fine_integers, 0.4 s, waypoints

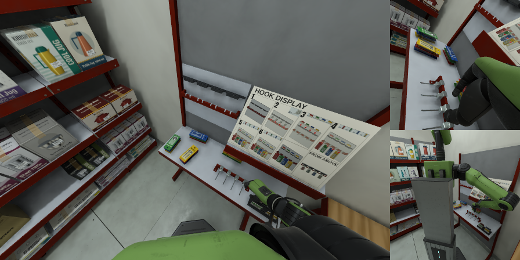R 274 -287 235, 18 1 -98, 93 32 18, 16, tips 15 25 125, 15 68 125, 6 43 75, -10 40 66. Base. Head -6 50. Camera 127 -9 915, 63 -6 -77, -10 -99 0
27367,-28710,23525,17500,24295,1741,1579,1459,2495,12467,1517,6802,12545,611,4346,7461,-1017,3973,6579,0,0,0,-1006,8784

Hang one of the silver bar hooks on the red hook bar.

27332,-28686,23543,17439,24302,1705,1542,1470,2505,12468,1467,6852,12557,594,4335,7384,-1017,3996,6592,-2,0,2033,-1006,8784
